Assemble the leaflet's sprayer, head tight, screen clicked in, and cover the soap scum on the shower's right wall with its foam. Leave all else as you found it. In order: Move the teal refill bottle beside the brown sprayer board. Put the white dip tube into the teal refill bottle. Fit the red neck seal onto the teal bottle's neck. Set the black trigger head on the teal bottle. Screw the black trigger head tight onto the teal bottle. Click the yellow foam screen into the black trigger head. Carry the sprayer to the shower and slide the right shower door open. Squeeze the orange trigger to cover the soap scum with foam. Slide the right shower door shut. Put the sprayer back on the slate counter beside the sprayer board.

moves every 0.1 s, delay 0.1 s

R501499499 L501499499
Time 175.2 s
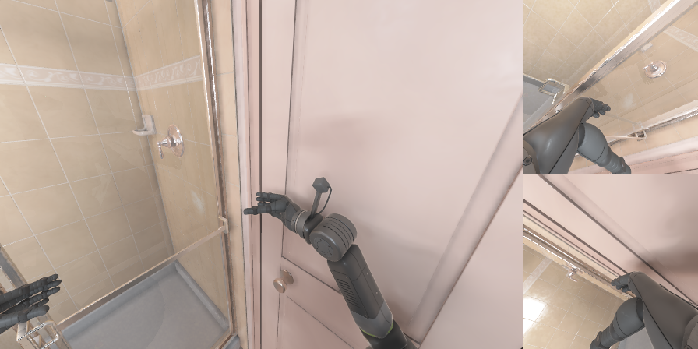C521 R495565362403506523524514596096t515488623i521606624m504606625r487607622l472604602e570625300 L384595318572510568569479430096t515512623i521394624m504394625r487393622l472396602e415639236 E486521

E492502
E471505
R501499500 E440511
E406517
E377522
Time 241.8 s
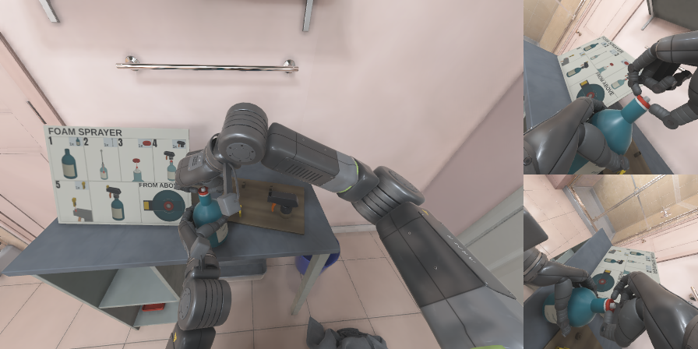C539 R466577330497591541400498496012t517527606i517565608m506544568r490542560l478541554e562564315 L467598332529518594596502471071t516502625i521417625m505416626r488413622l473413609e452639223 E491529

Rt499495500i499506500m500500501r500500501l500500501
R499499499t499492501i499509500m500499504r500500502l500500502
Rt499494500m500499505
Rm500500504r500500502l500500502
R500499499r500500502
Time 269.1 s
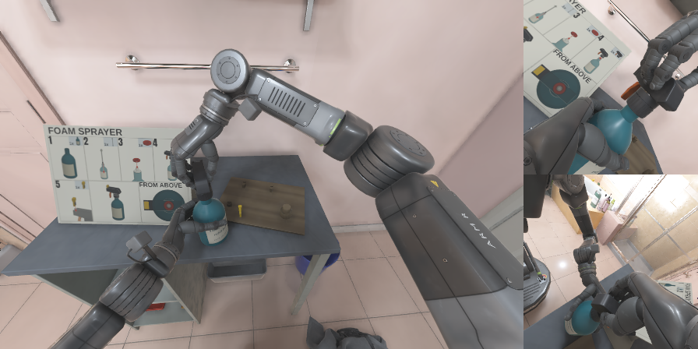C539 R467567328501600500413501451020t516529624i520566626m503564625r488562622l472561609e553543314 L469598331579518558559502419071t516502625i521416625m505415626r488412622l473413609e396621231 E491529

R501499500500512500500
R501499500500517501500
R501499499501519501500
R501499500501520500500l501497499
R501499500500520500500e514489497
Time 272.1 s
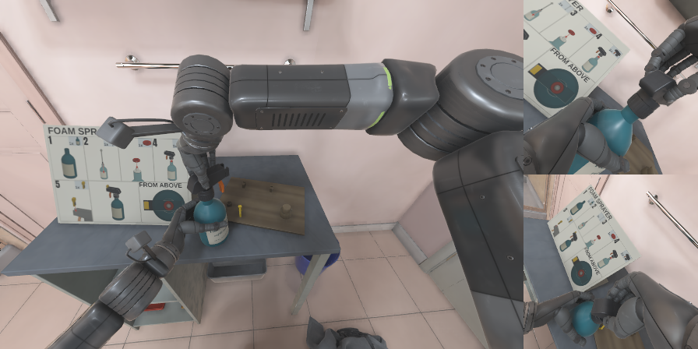C539 R466567328501600500447501585021t508526624i522559624m504563625r488566622l473568610e559518305 L470598331581518556556502417074t516504625i522416625m505414626r488411622l473412609e395620232 E491529

R502498500501509500500
Rt518545479i499489496r500491497l496490498
Rt519546478m500491496
R502498499500504501500 Lt496462501i499523497r501504500l499508502
Rt521546478r500491497l495490499
R502498500
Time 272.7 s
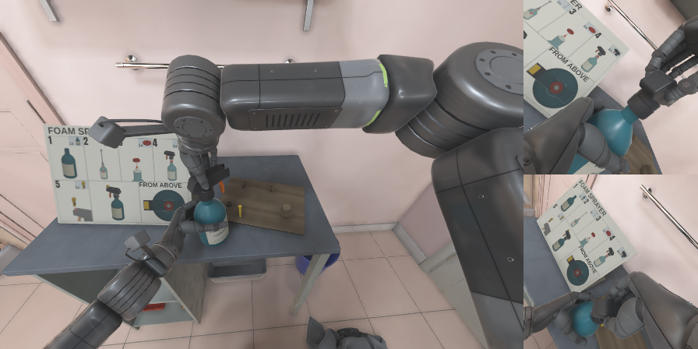C539 R466567328501600501452500588020t507525624i522559624m505563625r488567622l473569610e557516304 L470598331582518555555502417075t515505624i522416625m505415626r489411622l473411609e394619232 E491529

Rt517536487i499492497m500493497r500494498l497494499
Rt506513498i500497499m500498499r500498499l500498500
Rt500499500i500501500m500501500r500501500l500501500 Lt497462501r500503500l499507502
Rt500499500i500501500m500501500l499501500
Rt501499500i500502500m500501500r500501500l498501500
Rt501499500i500502500m500502500r500502500l497501500 L499504500
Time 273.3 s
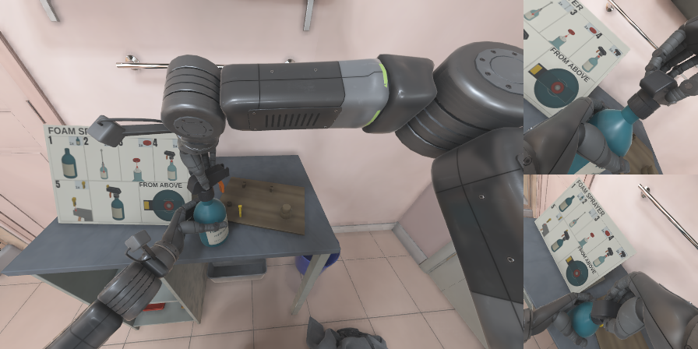C539 R466567328501600501454500589025t506523624i522560625m505565625r488569622l475572610e557516304 L469598331581519556557502418075t516505624i522416625m505415626r489411623l473411609e394619232 E491529

Rt502496499i500506500m500505499r500504500l497504499
Rt506494500i500511501m499511500r499507499l498504499
Rt506497500i499510501m499508500r499508499l497504499
Rt505500500m499502500r499504499l497501500
R501500499t503502500r500498500
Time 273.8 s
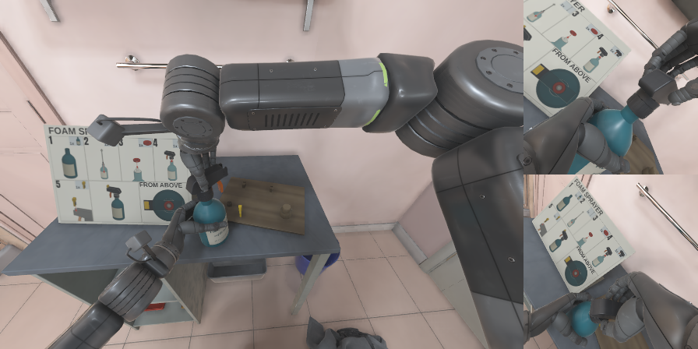C539 R466567329501600501455500589040t512518624i522571626m504575625r488577622l474578609e557516304 L469598331580519557558502418075t516505624i522416625m505415626r489411623l473412609e395620232 E491529

Rr500495500l498498501
R501499499l499497501
R501494500 Lt497462501i498523497l500506501
R501488500l500497500e500493496
R501478499l500497500e499490494
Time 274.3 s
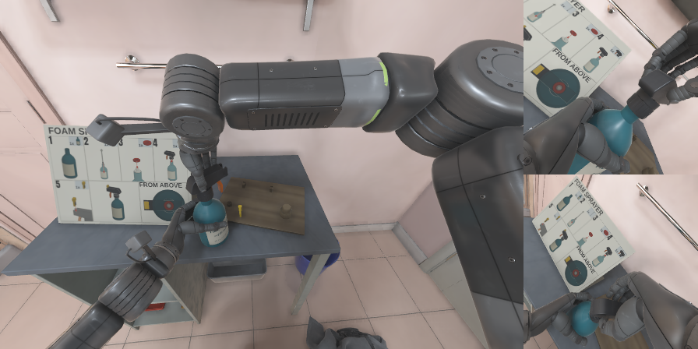C539 R466566329501600501455500589038t514520624i521573626m504573625r487574622l472578609e557516304 L469598331580519557558502418075t516505624i522416625m505415626r489411623l473412609e395620232 E491529

R501471499500500500500e500489493
R501474499l501500500e499491494
R500482499e499494496
R500491500e499497498
hold
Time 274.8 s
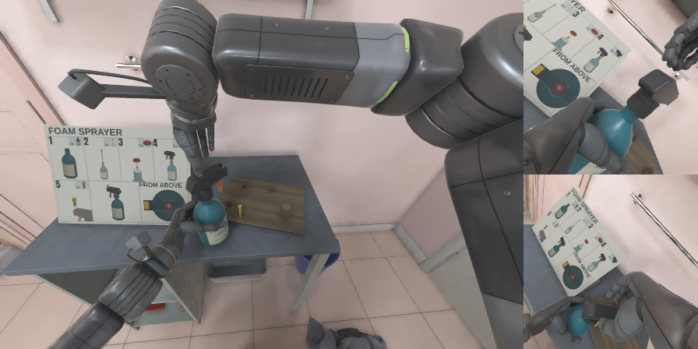C539 R466555328501600501455500589038t514520624i521573626m504573625r487574621l473576609e556511302 L469598331580519557558502418075t516505625i522416625m505415626r489411623l473412609e395620232 E491529

R501499500
hold
Ri500501500
Rt501497501i500505501m500496498r500499500
Rt500487502i498516502m501483488r500488495l501495499 Lr499503500l501507501
Rt500477501i496525500m502472468r502471476l503478490
Rt500474498i495525497m502478459r502469457l506463470
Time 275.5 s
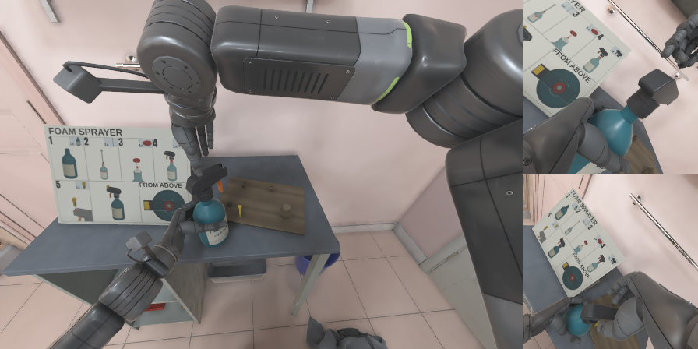C539 R466554329501600501455500589047t515511626i520585628m504560616r487565618l474572608e556511301 L469598331580519557558502419075t516505625i522416625m505415626r488411623l473412609e395620232 E491529

Rt500482497m502490466r505483455l506473458
Ri498507498m501497486l504490465
Rm500499494l500500482
Rt501498500m500500497r499500497l500501494
Rr500500498l500500497
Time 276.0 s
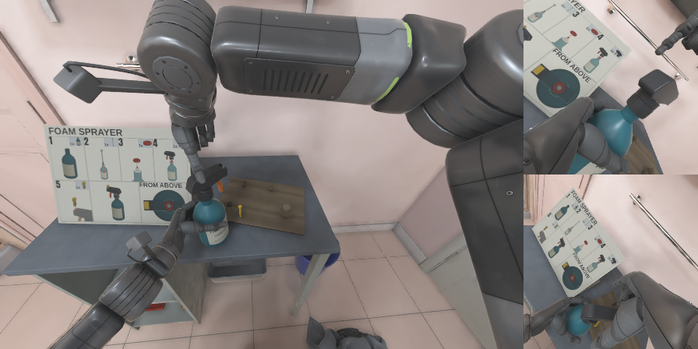C539 R466554329501600501455500589071t514488623i515605624m506543576r490540568l478539561e556511301 L469598331580519557558502419075t516505625i522416625m505415626r488411623l473412609e395620232 E491529

hold
Rr500500499
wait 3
R501499500500499500500t500504501i500497501
R502496502500497500500t500509502i500488502
R505492505499493500500t500514502i500483502
R508486509499487501500t500512501i500486501
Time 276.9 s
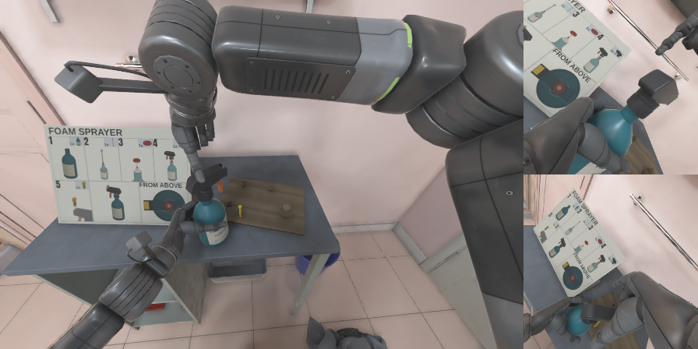C539 R466554329501600501454500589066t516491624i515601625m506543575r490540566l478539559e557511302 L469598331580519557558502419075t516505625i522416625m505415626r488411623l473412609e395620232 E491529

R510483512499483501500i500489500
R511484514499481501500i499490499
R511487514499481501500t499503498i500490499
R511492514499480501500t499508499i500489500
R510497514499480501500t499510499i500488500
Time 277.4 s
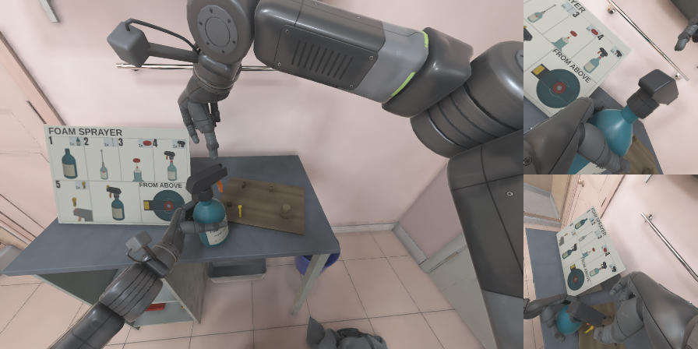C539 R470547335500600499430501572042t515505625i515579625m506543575r490540566l478539559e563517305 L469598331580519557558502419075t516505625i522416625m505415626r488411623l473412609e395620232 E491529

R511504515499480501500t500511500i500496500e507517508
R511510514499480500500t500511500i500495500
R511518514499480500500t500510500
R510526514499480501500t500502500
R510535514499481501500t501515497i502482495m500500498r500500498l501500499
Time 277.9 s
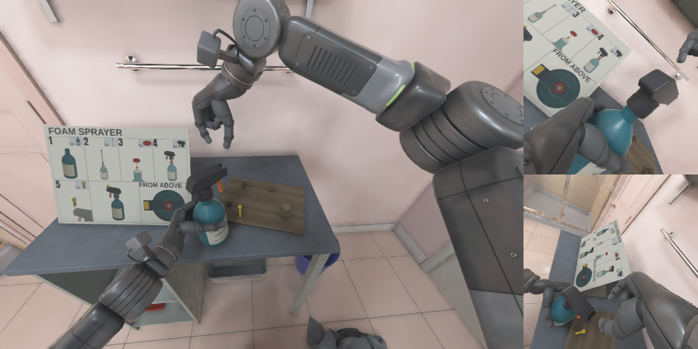C539 R476550342500600496409502542020t515521624i515568625m506543574r490540566l478539559e567527309 L469598331580519557558502419075t516505625i522416625m505415626r488411623l473412609e395620232 E491529

R510543513499481501500t500503500i500499500m499500500r500500501l501500500
R509550512499482500500i500502500r500500501e502533508
R509554511499483500500t500497501i499509502m500500501l500500501e502533506
R509555511499484501500e500535505
R509555511499484501500e497535504
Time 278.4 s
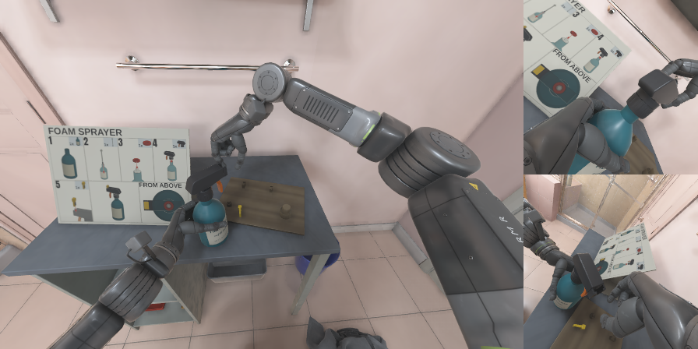C539 R480573349501600494401501510013t515526624i516565625m506543574r490540566l479539559e568544314 L469598331580519557558502419075t516505625i522416625m505415626r488411623l473412609e395620231 E491529

R507552509500486501500 Lr501503499l500507502
R506551507500488500500
R504544505500492500500
R502539502500496500500 Lr500505500l500506501
R501528500
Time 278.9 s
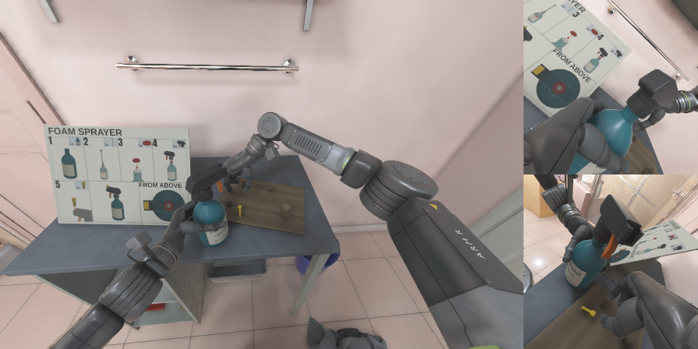C539 R484601354501600493401500487014t515526624i515567625m506543574r490540566l479539560e566561315 L469598331580519557558502419075t516505625i522416625m505415626r488411622l473412609e395620231 E491529

R501518499e501507499
R501507499
hold
hold
R500499500
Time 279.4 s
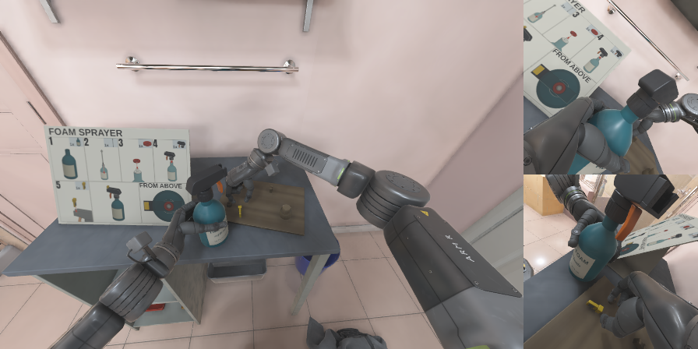C539 R484610354501600493401500487014t515526624i515567625m506543574r490540566l479539560e566565315 L469598331580519557558502419075t516505625i522416625m505415626r488412622l473412609e395620231 E491529

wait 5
R499499500
hold
hold
Ll501507501
hold
R501501499
R501505498
R501511498
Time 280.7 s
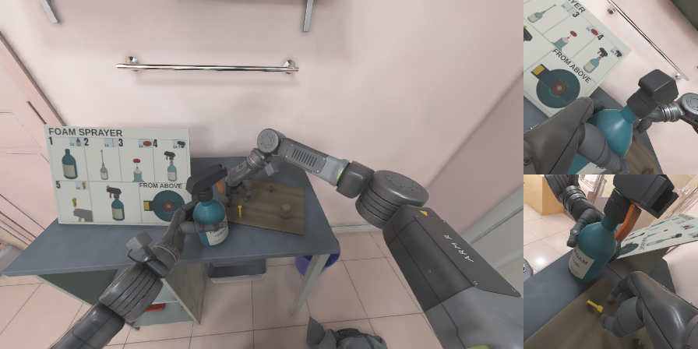C539 R484610354501600493401500487014t515526624i515567625m506543574r490540566l479539560e566566315 L469598331580519557558502419075t516505625i522416625m505415626r488412622l473412609e395620231 E491529

R501515498
R501515498
R501512497
R500508498
hold
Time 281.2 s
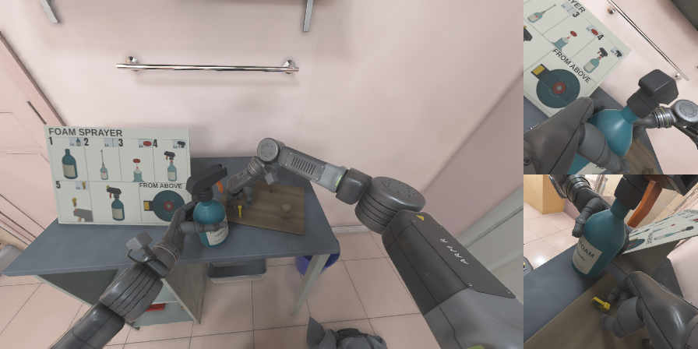C539 R484617353501600493401500486014t515526624i515567625m506543574r490540566l479539560e567569314 L469598331580519557558502419075t516505624i522416625m505415626r488412622l473412609e395620231 E491529

hold
hold
Rt500502500i500498500
Rt500505500i500496500
Ri500496500
Rt500504500i500495500
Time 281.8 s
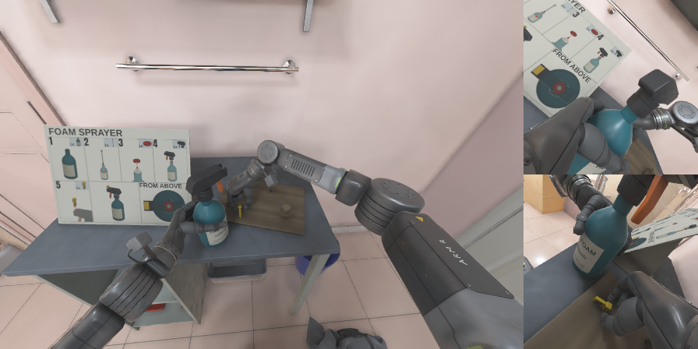C539 R484618353501600493401500487010t515529624i515564625m506543574r490540566l479539560e566570314 L469598331580519557558502419075t516505625i522416625m505415626r488412622l473412609e395620231 E491529

Rt500503500i500495500
Rt500503500i501495500
Rt500503500i501495500
Rt500503500i501495500
Rt500501499i500498499
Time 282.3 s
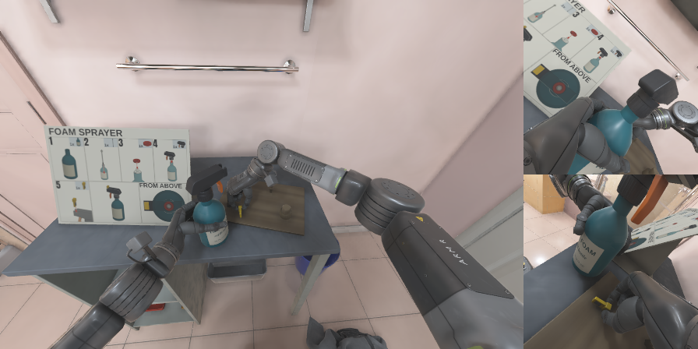C539 R484618353501600493401500487002t515533624i516558626m506543574r490540566l479539560e566570314 L469598331580519557558502419075t516505625i522416625m505415626r488412622l473412609e395620231 E491529

Rt500505498i500494497m500500498r500500498l500500499
Rt501510497i501491496m500500497r500500497l501500497
Rt501511497i502490497m500500497r500500497
Rm500500497r500500497l501501497
Rm500500497r500500497
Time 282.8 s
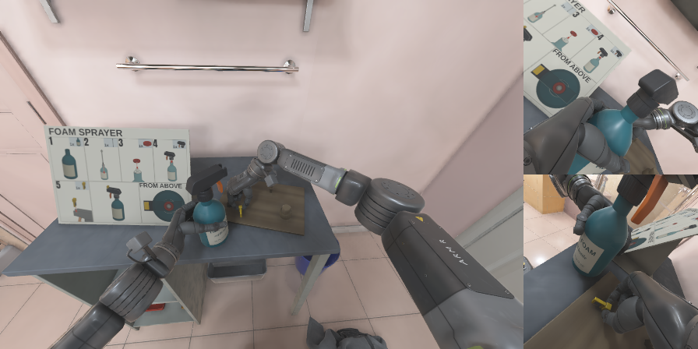C539 R484618353501600493401500486001t515534624i516557625m506544571r490540563l479539557e566570314 L469598331580519557558502419075t516505625i522416625m505415626r488412622l473412609e395620231 E491529

Rm500500497r500500497l500500498
Rm500500497r500500497l500500498
hold
Rm500500497r500501497l500501498
hold
R501498499m500500497l500501498
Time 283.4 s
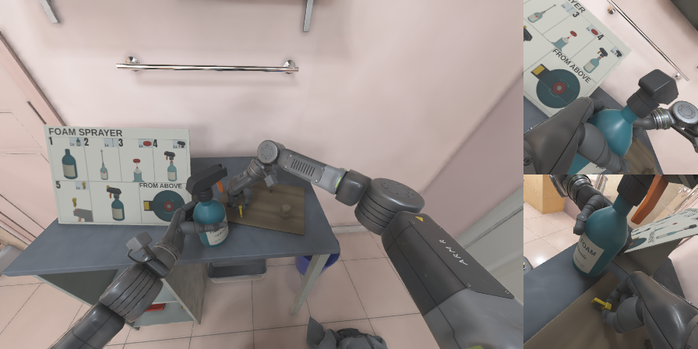C539 R484618353501600493401500487001t515534624i517556625m506544567r490540559l479540553e566570314 L469598331580519557558502419075t516505624i522416625m505415626r488412622l473412609e395620231 E491529

R501493499m500501498r499501499 L501503499499503499500
R501486499 L501502500499506499500
R501476499501500500500 L501501500499511500500
R502467498503499501500m500501499r500501499l500501499e507482501 L501500499499515500500
R507462495508499502500e519479499 L502500499499517500500
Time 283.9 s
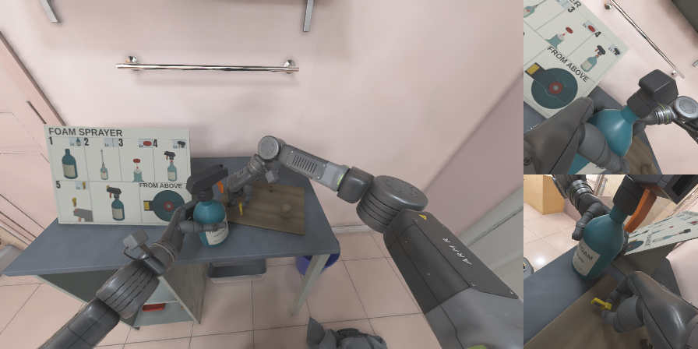C539 R484613353501600493401500487001t515534624i517556625m506545564r490541557l478541551e567568314 L469598331584519551552502414075t516505625i522416625m505415626r488412622l473412609e391617232 E491529

R512460492513499504500e531480495 L502501499499518500500
R516461491517499505500 L502502499499518500500
R518464490518498506500 L501503499499517500500
R518468490518498506500 L500504499499513500500
R517469491518498506500 L499504499499508500500
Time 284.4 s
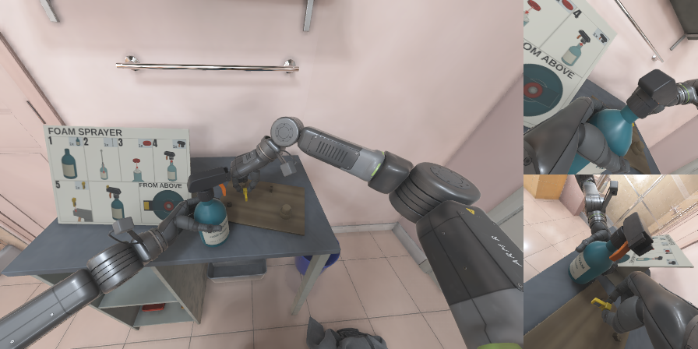C539 R490593350494598517401497484002t515534624i517556625m506546563r490542556l478542551e582558311 L470598330595519524524502403075t516505625i522416625m505415626r488412622l473412609e378597238 E491529

R515469490519498505500
R513470490519498505500
R510471489518498506500e525492486 L500504499498501500500
R507473489518498506500
R503474489519498506500
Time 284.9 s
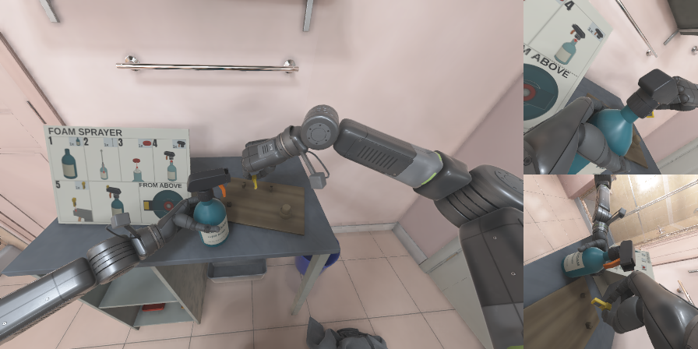C539 R496577346483586548403493479002t515534624i517556625m506546563r490542556l478542551e598554304 L470598330597519517517502401075t517505625i522416625m505415626r488412622l473412609e375590241 E491529

R500476488519498506500
R497477488519498505500t502510497r500501500
R494478488519498505500
R490479487519498506500
R487481487519498506500
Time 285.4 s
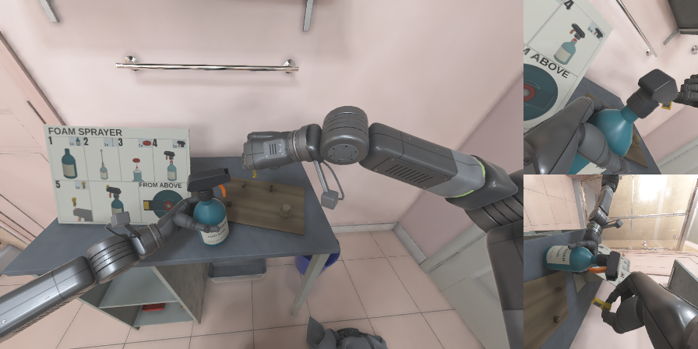C539 R495564342473563573404491472002t516534624i517556625m506546563r490543556l478542551e604553300 L470598330597519517516502401075t516505625i522416625m505415626r488412622l473412609e374590242 E491529

R485482487519498506500
R483483487518498506500
R482484486519498505500
R482485487519498505500
R482490488518498505500
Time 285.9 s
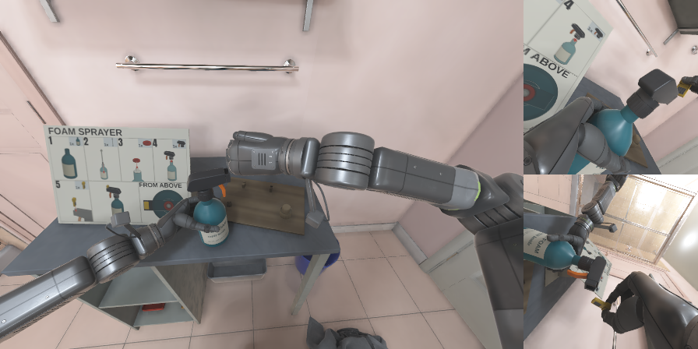C539 R487554335465532588406492466002t516534624i517556625m506546563r490543556l478542551e602557302 L470598330597519517516502401075t516505625i522416625m505415626r488412622l473412609e374590242 E491529

R484497489517498505500
R490505493511499504500
R497510497505500502500
R500508499
hold
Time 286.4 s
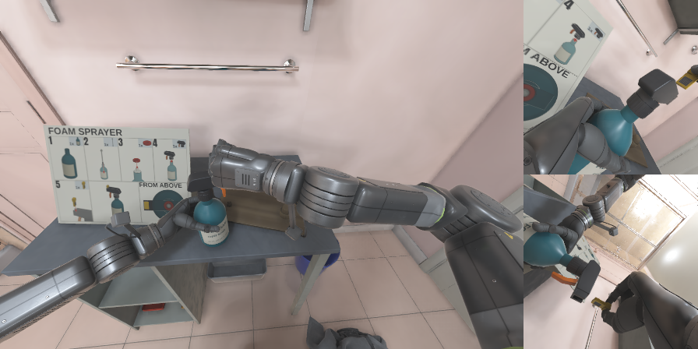C539 R481553331462509592408493462002t516534624i517556625m506546563r490543556l478542551e596567305 L470598330597519517516502401075t517505625i522416625m505415626r488412622l473412609e375590242 E491529

hold
hold
R501499501498500499500
R501499502496500497500
R501500503494500496500
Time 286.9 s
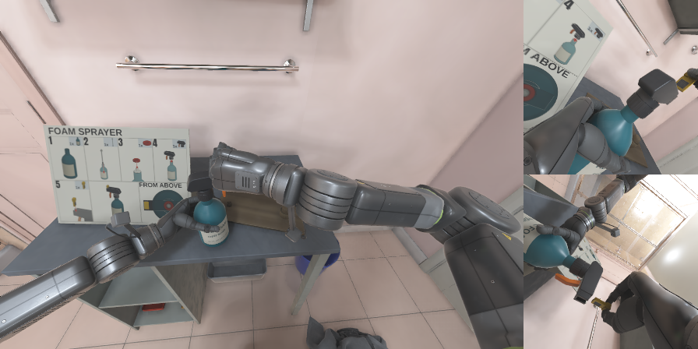C539 R481554332462511592407494463002t516534624i517556625m506546563r490543556l478542551e596567304 L470598330597519517516502401075t516505625i522416625m505415626r488412622l473412609e374590242 E491529

R500500504492501495500e500479502
R500500504492501495500
R500499502494500497500
Lt495462501m501514497
R501500500499500499500
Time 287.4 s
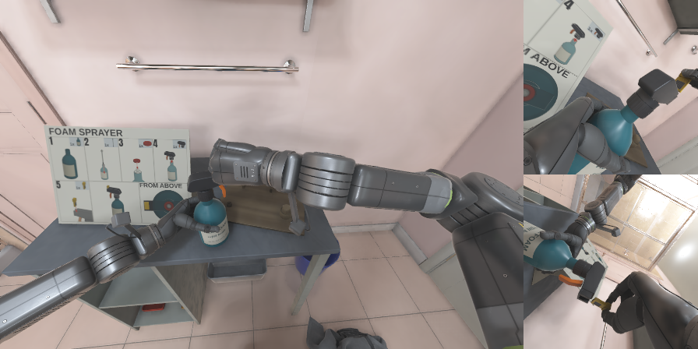C539 R481555333464524590407496464002t516534624i517556625m506546563r490543556l478542551e596559305 L470598330597519517516502401075t517505625i522416625m505415626r488412622l473412609e375590242 E491529

hold
hold
hold
R501500499
R501501499501501501500
R501502499
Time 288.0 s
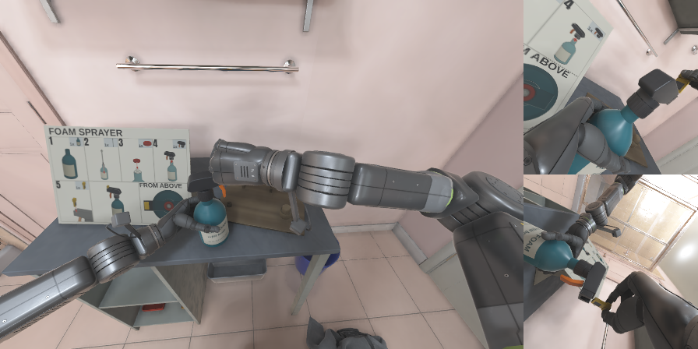C539 R481555333464524590407497464002t516534624i517556625m506546563r490543556l478542551e596558305 L470598330597519516516502401075t516505625i522416625m506415626r488412622l473412609e375590242 E491529

R500503499
R499502499
R498501498
R498500499
R499500501
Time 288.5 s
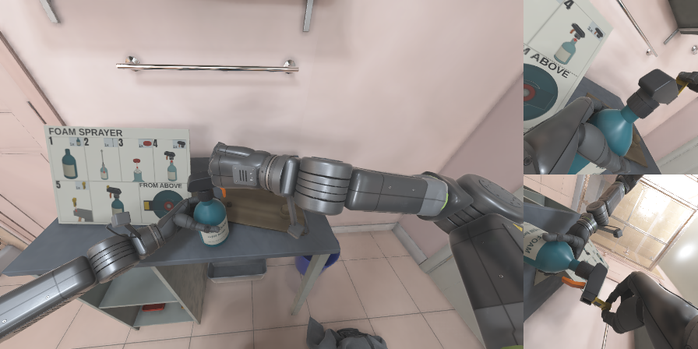C539 R480557333465524590407496464002t516534624i517556625m506546563r490543556l478542551e595560306 L470598330597519516516502401075t516505625i522416625m506415626r488412622l473412609e374590242 E491529

R500500502
R500500502
R501501500503500501500
R501502498507500502500
R502504495509500503500
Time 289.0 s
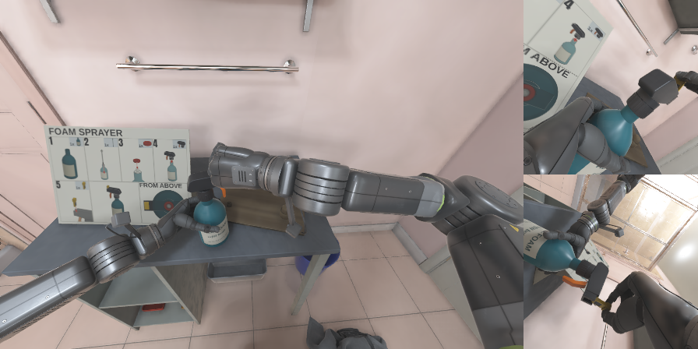C539 R480557334465521591407496464002t516534624i517556625m506546563r490543556l478542551e595561306 L470598330597519516516502401075t516505625i522416625m506415626r488412622l473412609e375590242 E491529

R503505495510500504500
R503503496507500503500
hold
R500499499
hold
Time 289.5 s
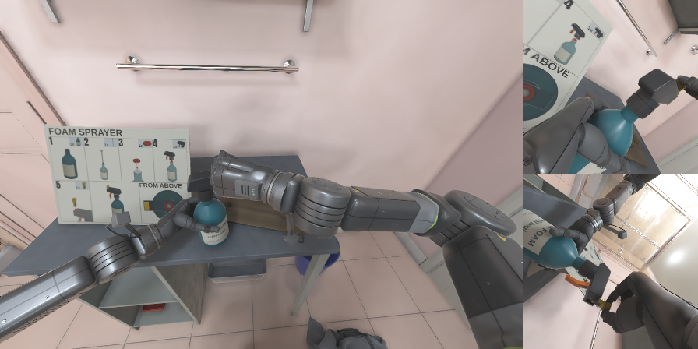C539 R481558332464509593407496464002t516534624i517557625m506546563r490543556l478542551e596569304 L470598330597519516516502401075t516505625i522416625m506415626r488412622l473412609e374590242 E491529

hold
R501501500
R501504500
R501507500
R500508499
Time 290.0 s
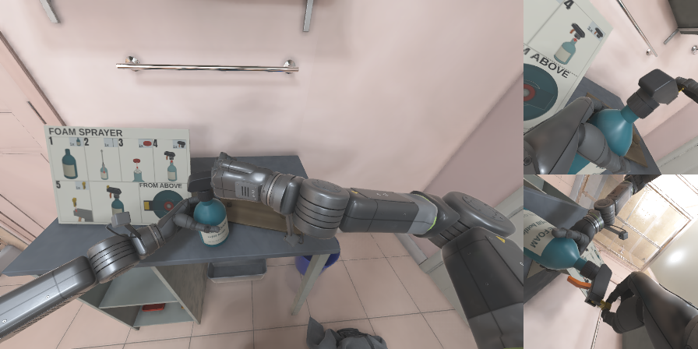C539 R481560333464509593407496464002t516534624i517557625m506546563r490543556l478542551e596570304 L470598330597519516516502401075t516505625i522416625m506415626r488412622l473412609e374590242 E491529

R500509499
R500510499
R501510499t504510497
R501510500
hold
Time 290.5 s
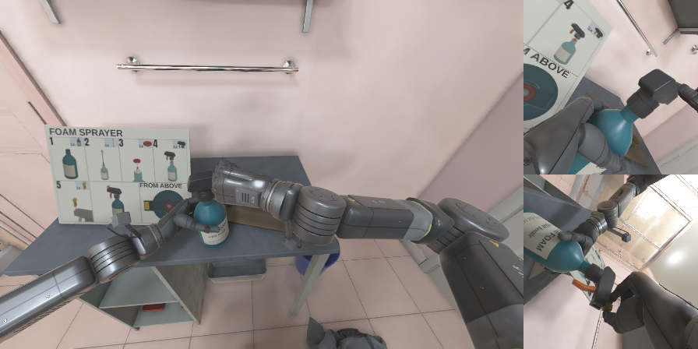C538 R481563332464507593407496464001t514535624i516557626m506546563r490543556l478542551e596573304 L470598331597519516516502401075t516505625i522416625m506415626r488412622l473412609e374590242 E491529

R500508501t503509498i502489496
R500504501
R500500501
R500499501
hold
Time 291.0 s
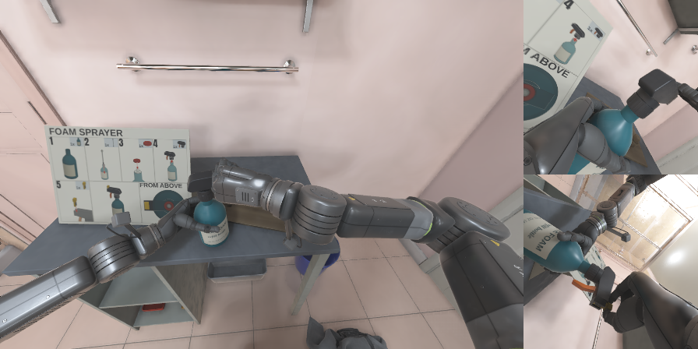C539 R481562332464509593407496464001t514535624i516557625m506546563r490543556l478542551e596573304 L470598331597519516516502401075t516505625i522416625m506415626r488412622l473412609e374590242 E491529

hold
Rt501507498i501492497
Rt500502499i500497499
Rt500499500i500501500
Rt500499500i500501500
Rt501498500i500502500
Rt501497500i500502500
Rt500494500i499507500m500500502r500499501l500499501
Rt500493500i499512499m500498506r500500503
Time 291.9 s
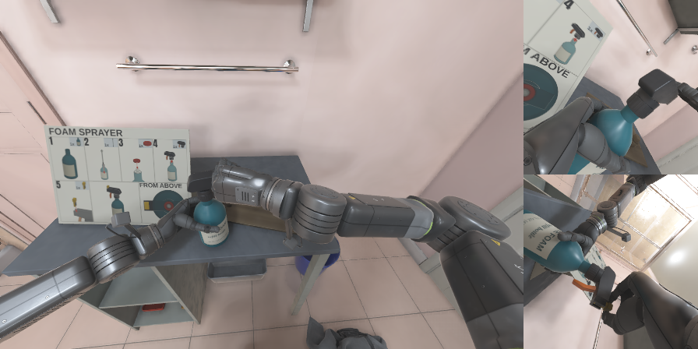C539 R481562333464509593407496464006t514531624i516560625m506546563r490543556l478542551e596572304 L470598330597519516516502401075t516505625i522416625m506415626r488412622l473412609e374590242 E491529

Rt501495500i499512499m500499504r500499504l501498505
Ri500508500m500499506r500498507l501499504
Ri500501501m500500505l501499506
Rm500500505r500499505
R501498499i500498501r500500502l500499503
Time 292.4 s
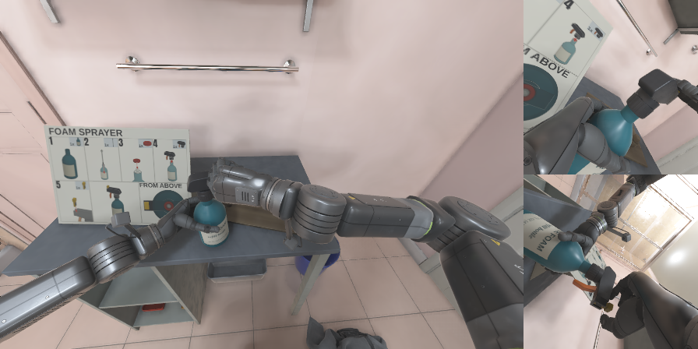C539 R481563333464509593407496464017t515526624i515571625m507544572r490540564l479540557e596572304 L470598330597519516516502401075t516505625i522416625m506415626r488412622l473412609e374590242 E491529

R501494499i500498500r500500501
R501488499i500498500m500500501
R501478497
R502471494
R505471487
